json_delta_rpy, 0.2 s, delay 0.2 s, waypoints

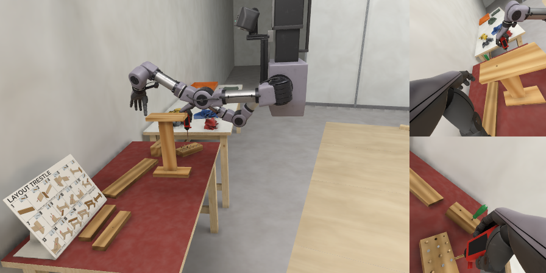R 626 -343 221, 1 -5 -100, 99 -10 1, 33, tips -4 21 122, 22 64 123, 5 72 124, -14 79 122, -32 67 109. L 712 161 425, 0 6 -100, -46 89 6, 96, tips 15 32 111, 28 -125 111, 5 -126 112, -18 -125 109, -44 -119 89. Base. Camera 139 1511 801, 18 -92 -34, -98 -17 -6

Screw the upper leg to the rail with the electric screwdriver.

{"right": {"position": {"x": 0.0, "y": 0.0, "z": 28.0}, "rotation": {"roll": -0.1, "pitch": 0.1, "yaw": 0.0}, "grip": 0.19, "thumb": {"thumb_x": 15.9, "thumb_y": 45.1, "thumb_z": -16.7}, "index": {"index_x": -1.0, "index_y": -19.9, "index_z": -7.5}, "middle": {"middle_x": 1.0, "middle_y": -15.0, "middle_z": -4.7}, "ring": {"ring_x": 0.0, "ring_y": -6.2, "ring_z": -0.6}, "little": {"little_x": -0.4, "little_y": -0.2, "little_z": 0.0}}, "left": {"position": {"x": 0.0, "y": -0.2, "z": 0.2}, "thumb": {"thumb_x": 0.1, "thumb_y": -0.8, "thumb_z": 0.8}, "index": {"index_x": 0.3, "index_y": 0.1, "index_z": 0.1}, "middle": {"middle_x": 0.0, "middle_y": 0.0, "middle_z": -0.3}, "ring": {"ring_x": 0.0, "ring_y": -0.2, "ring_z": -0.3}, "little": {"little_x": -0.5, "little_y": -0.6, "little_z": -0.7}}, "base": {"forward": 0.0, "left": 0.2, "turn_left": 0.0}}
